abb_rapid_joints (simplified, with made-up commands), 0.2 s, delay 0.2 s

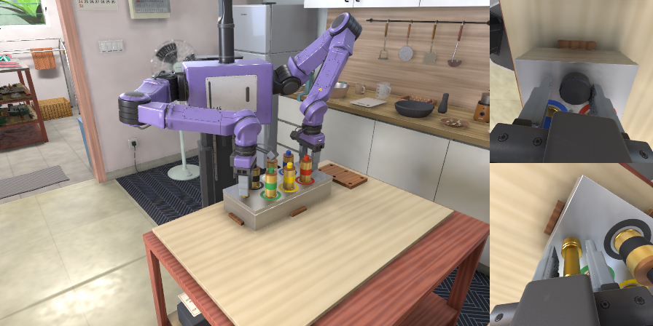R joints 90 26 83 97 -60 -101 -138, 478 -42 119, 0 0 -100, -87 49 0, 39. L joints 152 36 15 136 -52 -50 173, 356 230 118, -2 0 -100, 97 25 -2, 53. Torso joints 733. Base. Camera 1371 -284 634, -88 23 -42, 26 97 -1
T_ROB_R: MoveAbsJ [90.4,26.0,83.3,97.5,-59.6,-100.6,-138.4], v10, fine, tool0;
T_ROB_R: g_MoveTo 39.3;
T_ROB_L: MoveAbsJ [152.0,35.8,14.5,135.6,-51.6,-50.0,172.5], v10, fine, tool0;
T_ROB_L: g_MoveTo 53.4;
Set_torso [732.7];
Set_base [0.0,0.0,0.0];

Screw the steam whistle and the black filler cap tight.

T_ROB_R: MoveAbsJ [89.2,26.4,84.6,97.6,-60.0,-101.7,-147.1], v30, fine, tool0;
T_ROB_R: g_MoveTo 0.3;
T_ROB_L: MoveAbsJ [157.3,13.4,6.1,135.4,-26.1,-30.9,174.8], v500, fine, tool0;
